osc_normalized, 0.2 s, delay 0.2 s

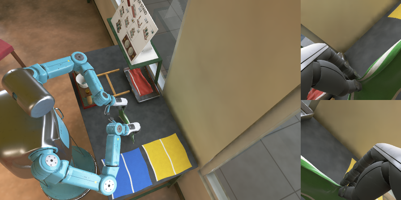R 521 -121 154, 12 0 -99, 99 1 12, 0, tips 14 28 124, 20 41 122, 5 41 122. L 510 63 133, 12 0 -99, -99 -1 -12, 0, tips 16 -38 125, 22 -50 126, 4 -46 125. Base. Camera 271 -611 1500, 27 43 -86, 92 -38 10

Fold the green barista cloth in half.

[0.058, 0.006, -0.011, 0.008, 0.060, 0.000, 1.00, 0.000, 0.000, 0.000, 0.000, 0.000, 0.000, 0.000, 0.000, 0.000, 0.055, -0.005, -0.032, 0.000, 0.070, 0.001, 1.00, 0.000, 0.000, 0.000, 0.000, 0.000, 0.000, 0.000, 0.000, 0.000, 0.000, 0.000, 0.000]
